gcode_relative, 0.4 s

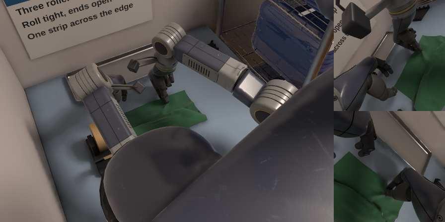R 555 1 873, -41 -2 -91, 91 5 -41, 0, tips 12 43 125, 16 53 126, 6 44 69, -10 41 62, -21 39 56. L 566 139 913, 0 0 -100, -85 53 0, 36, tips 15 -21 124, 24 -73 125, 6 -72 126, -10 -40 66, -21 -39 60. Base. Camera -54 265 1643, 57 -25 -78, -44 -90 -3

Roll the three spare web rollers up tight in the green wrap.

T1 G91 G1 X-17.1 Y3.5 Z20.9 A0.0 B-2.5 C1.0 S0.0
T1 M100 (middle) 0.0 0.2 -4.2
T1 M100 (ring) 0.1 0.8 -3.9
T1 M100 (little) -0.5 1.1 -3.5
T2 G91 G1 X0.0 Y0.0 Z0.0 A0.0 B0.0 C0.0 S36.5
